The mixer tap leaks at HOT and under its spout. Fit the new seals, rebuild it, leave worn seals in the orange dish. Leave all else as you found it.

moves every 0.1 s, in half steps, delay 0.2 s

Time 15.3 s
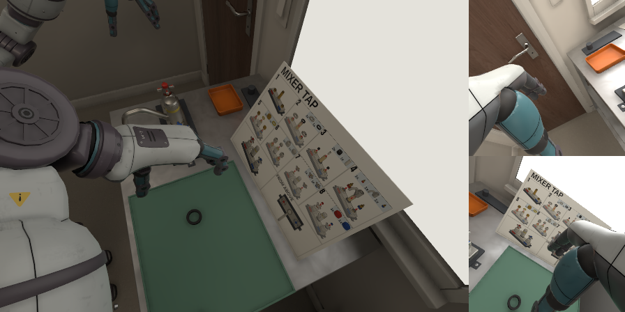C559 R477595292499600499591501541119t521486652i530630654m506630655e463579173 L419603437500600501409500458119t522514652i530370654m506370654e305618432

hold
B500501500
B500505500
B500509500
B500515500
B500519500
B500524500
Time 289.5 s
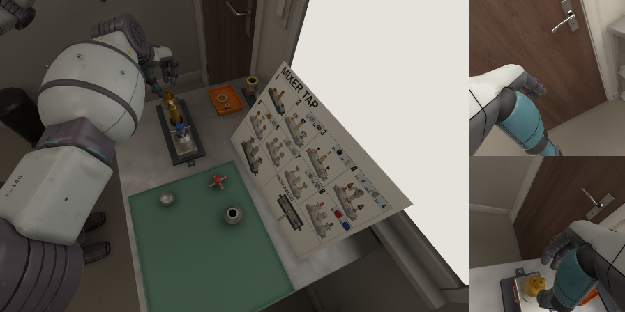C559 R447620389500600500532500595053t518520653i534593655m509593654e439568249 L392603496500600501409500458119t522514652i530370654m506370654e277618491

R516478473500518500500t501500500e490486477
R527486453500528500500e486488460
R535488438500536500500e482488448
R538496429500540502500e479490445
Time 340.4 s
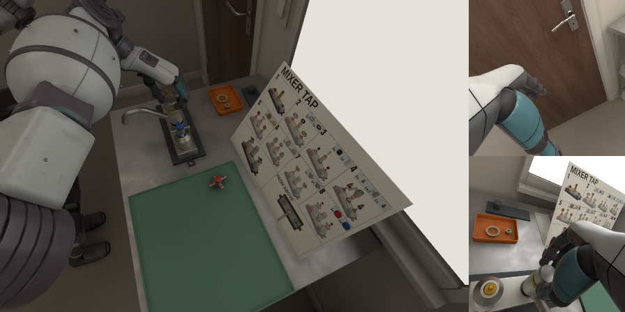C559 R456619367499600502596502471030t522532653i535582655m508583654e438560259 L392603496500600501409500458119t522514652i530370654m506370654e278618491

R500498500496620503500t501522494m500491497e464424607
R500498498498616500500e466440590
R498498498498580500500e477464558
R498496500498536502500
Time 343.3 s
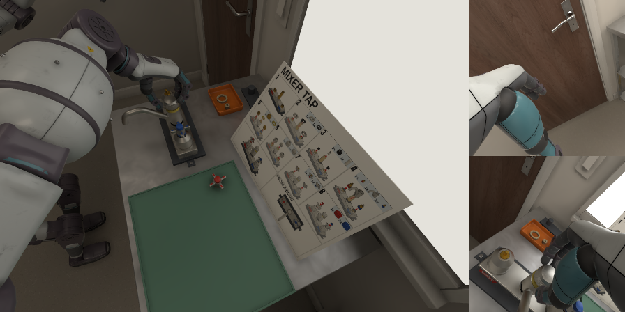C559 R455619367501600498574501567041t521527653i534589655m509589654e432564232 L392603496500600501409500459119t522514652i530370654m506370654e277618491

R502498500502420500500
R502500500502420502500
R504502499502420502500e516546514
R504502499502420502500
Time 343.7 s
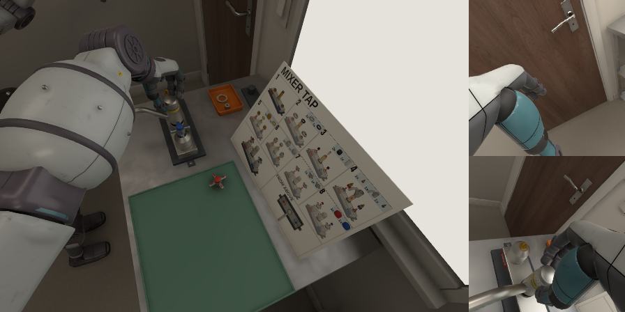C559 R455619366501600498533501594041t521527653i534589655m509588654e432569229 L392603496500600501409500458119t522514652i530370654m506370654e277618491

R502500500500418500500e525536541
R500502500498410500500
R500500502498402500500e530528578
R500502502500418502500
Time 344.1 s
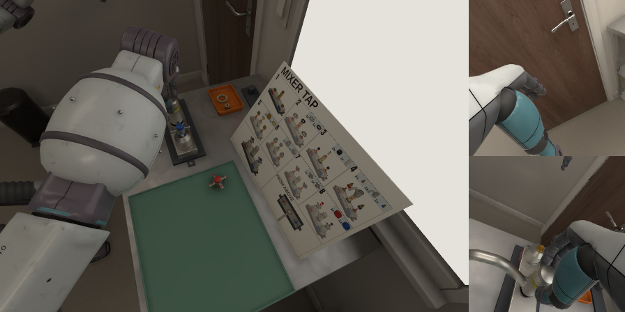C559 R456619366501600500478500598041t521527653i534589655m509588654e436577234 L392603496500600501409500458119t522514652i530370654m506370654e277617491

R500500502500456502500
hold
R500498498498498500500
hold
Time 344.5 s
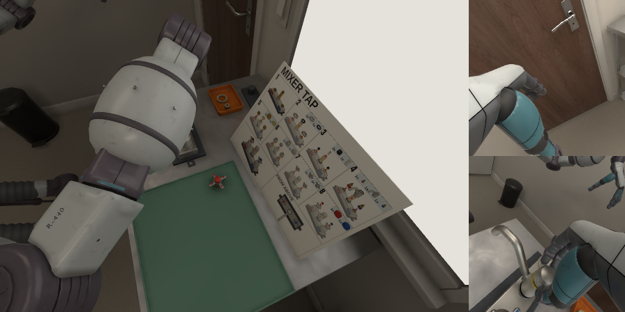C559 R456619367501600501432499574041t521527653i534589655m509588654e440582246 L392604496500600501409500458119t522514652i530370654m506370654e277617491

Rt500502500i500496499m500499500
R500500502500502500500t500505500i500493499m500495500
R500500500500504500500t500505500i500494500
R500500498500508500500t500500499i500496500m500495500
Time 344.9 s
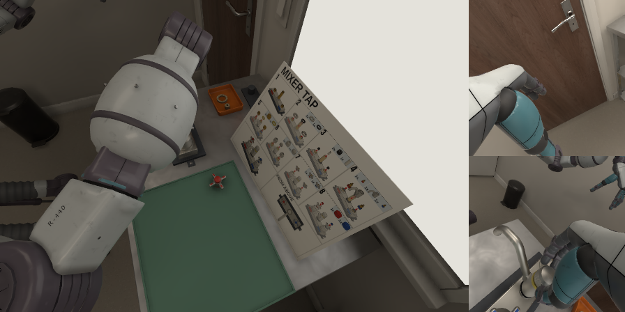C559 R456619366500600500432500573039t521528653i534587655m509588654e440582246 L392603496500600501409500458119t522514652i530370654m506370654e277617491

R500500500500518500500t500501500i500501500m499500500
R500500500500548500500t501509498i499497499m500497499e485482456
R502500500500578500500t502518496i499494498m500493497
R500498498502592500500t502523495i499490498m500491497
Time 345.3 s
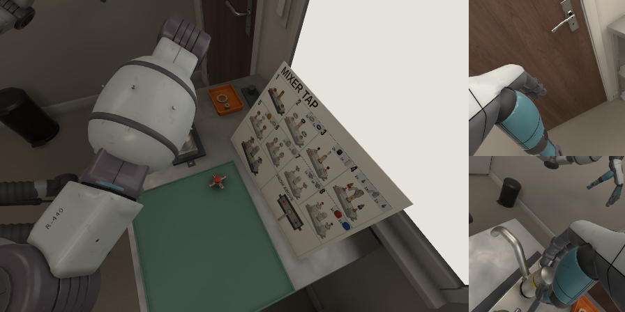C559 R456619367501600500439500579035t521529653i534584655m509584655e439581242 L392603496500600501409500458119t522514652i530370654m506370654e277618491

R498496498502588500500e470460440
R498496500502584500500i499489497m499490497
R498498500502580500500t503519495
R498498500504580499500e481456481
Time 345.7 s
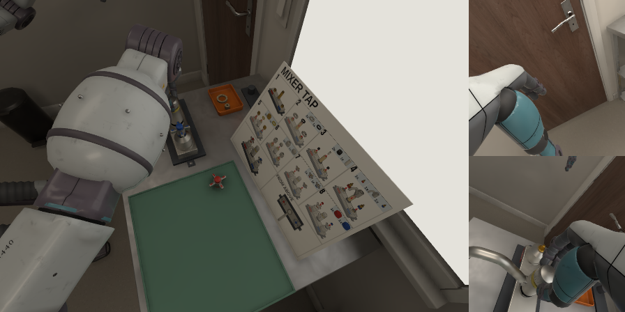C559 R456620366500600499488501599031t521532653i534583655m509584654e435576233 L392603495500600501409500459119t522514652i530370654m506370654e278618491

R498498500502580498500
R498498500502582498500e504496512
R498498502500584498500e521530529
R500498500500588500500
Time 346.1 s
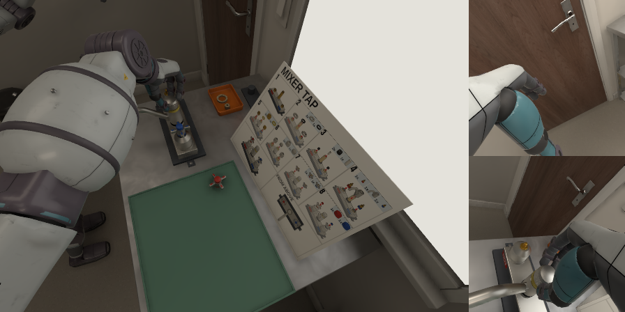C559 R456619366500600499550501587031t521532653i534583654m509584654e432567230 L392603496500600501409500458119t522514652i530370654m506370654e277618491

R500498502500594500500
R498498502500600498500
R498498502498608498500e521460606
R500500502498614498500e518456625
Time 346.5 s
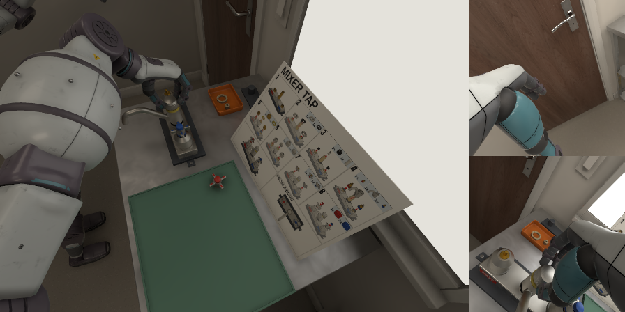C559 R456619367499600500591501541031t521532653i534583654m509583654e436567241 L392603496500600501409500458119t522514652i530370654m506370654e277618491

R501500504496618501500e508442630
R500500502496620501500e492420631
R500500502496620501500e477406627
R500500502496620501500e467406623
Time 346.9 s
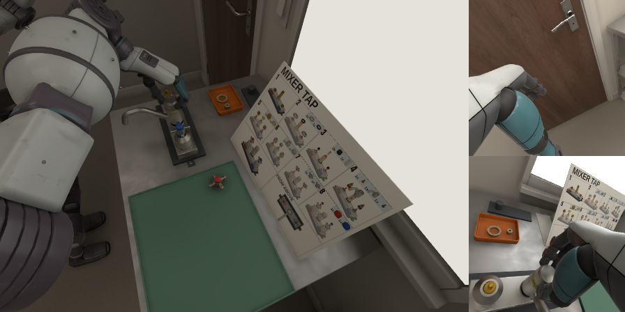C559 R456620367499600501596502473030t521532653i534583654m508583654e438560258 L392603496500600501409500458119t522514652i530370654m506370654e278618491

R500498502496620501500e464422609
R500498502496618501500e465436597
R500498502496586501500e476462565
R500498502498542502500
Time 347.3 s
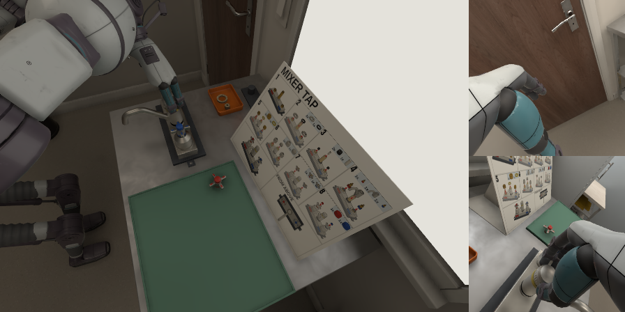C559 R456620367500600501535501406030t521532653i534583654m508583654e431540285 L392603496500600501409500458119t522514652i530370654m506370654e278618491

hold
hold
hold
hold
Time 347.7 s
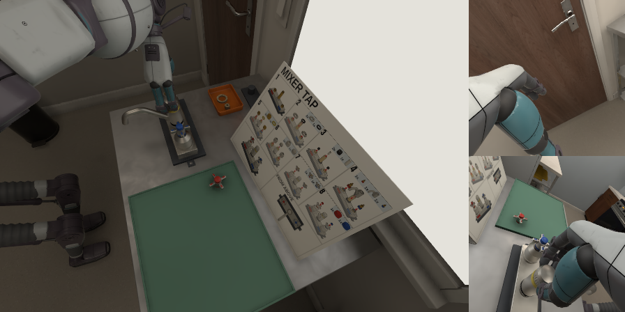C559 R456619367499600500507500400030t521532653i534583654m508583654e430539289 L392603496500600501409500459119t522514652i530370654m506370654e277618491

R500498500500498500500t502518496i498491498m500491497
R500498500500496500500t501508498i499496499m500496498
R500498500500490500500t500499500i501500500m500501500
R500498500500480500500i500501500
R500500500500446500500e494486475
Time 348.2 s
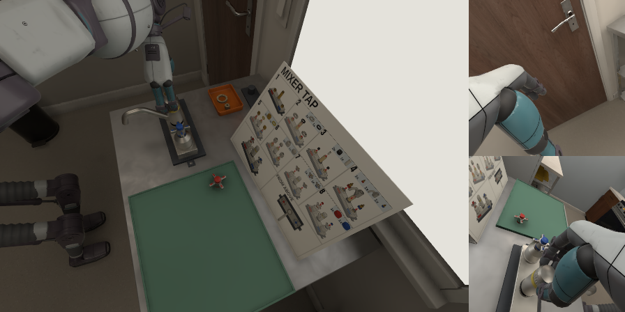C559 R456619367499600500509500400031t521532653i534583654m508584654e430539289 L392603496500600501409500458119t522514652i530370654m506370654e277618491

R498500500500408498500t500499500i500501500m500501500
R498500500500386498500t500498500i500502500m500502500e496486422
R498498498502380498500t500496500i500504500m500503500
R498500498502380500500t500497500m500503500e517542378
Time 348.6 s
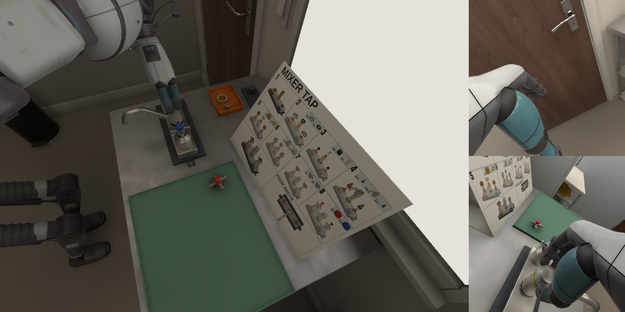C559 R456620367499600499543500410035t521530653i534585655m508586655e429537284 L392604496500600501409500459119t522514652i530370654m506370654e278618491

R498502498502380500500i500501500m500501500e533592361
R501504496502380500500e530614358
R503502495502382500500
R501500496504390499500i499500500
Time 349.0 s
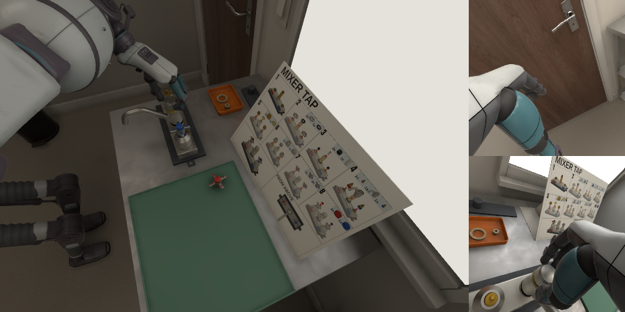C559 R455619367499600498598500482041t521527653i535588655m508589655e434550255 L392603496500600501409500459119t522514652i530370654m506370654e277618491

R498498498504396499500m501500500e486554395
R498500498504404499500t500501500i499501500
R502500498504412501500
R504502497502416502500e493542453
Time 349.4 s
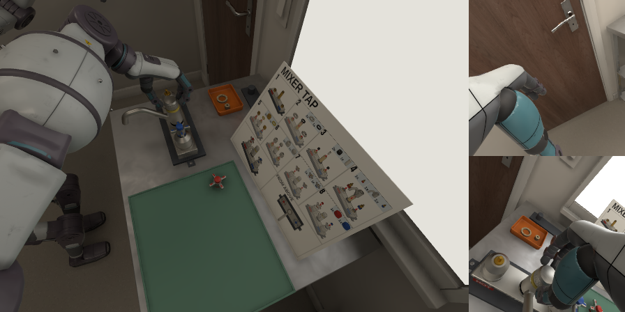C559 R455619367501600498584500555041t521527653i534588654m509588655e432561235 L392603496500600501409500459119t522514652i530370654m506370654e277618491

R502502498502418502500
R502500500502420502500
R502500500503422504500
R502502500501422504500e517542518
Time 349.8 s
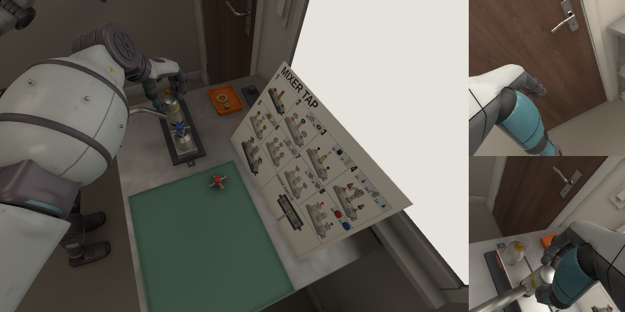C559 R455619366502600499539501592041t521527653i533589655m509588655e432569229 L392603496500600501409500459119t522514652i530370654m506370654e278618491

R502504500500420502500
R500502502500418502500e525536543
R500502500500410502500
R500500500498402502500e530528578
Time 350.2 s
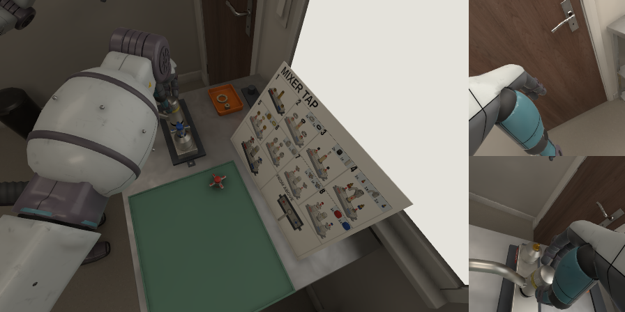C559 R456619366502600500492501600041t521528653i533589655m509588655e435575232 L392603496500600501409500458119t522514652i530370654m506370654e278618491

R500502502498420502500
R501502504498456502500
R498502500
hold
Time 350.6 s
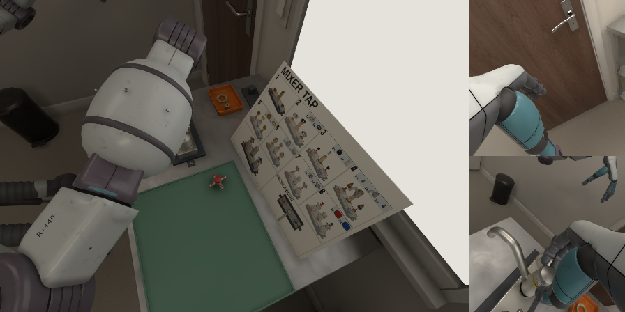C559 R456619366501600501436500577041t521528653i533589655m509588655e440582244 L392603496500600501409500458119t522514652i530370654m506370654e278618491

hold
R500500502498502500500t500502500i500499500m500498500
R500502502498504500500t500505500i500495500m500495500
R500500500500510500500m500495500
